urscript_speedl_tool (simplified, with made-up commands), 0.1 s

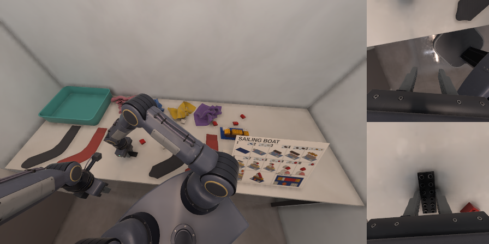R -342 797 320, 0 100 0, 16 0 99, 31. L -339 610 91, 0 100 0, 94 0 -35, 44. Base. Head -33 55. Camera 811, 0 82 58, 100 0 0

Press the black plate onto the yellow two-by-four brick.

right: speedl(in_tool([0.000, 0.000, 0.000, 0.00, 0.00, 0.00]), a=5)
right: rq_move(255)
left: speedl(in_tool([0.000, 0.000, 0.000, 0.00, 0.00, 0.00]), a=5)
left: rq_move(153)
set_base([0.000, 0.000, 0.00])
set_head([0.00, 0.00])
